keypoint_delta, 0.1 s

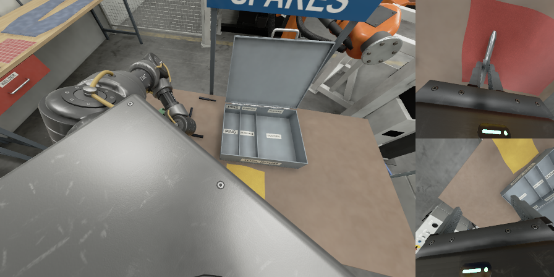R 445 244 17, 0 100 0, -74 0 67, 110. L -128 696 237, 0 100 0, -20 0 -98, 15. Base. Head 42 62. Camera 1561, 0 88 47, 100 0 0

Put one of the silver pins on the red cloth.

R500500500 L500513476502499506499499495 B500500500
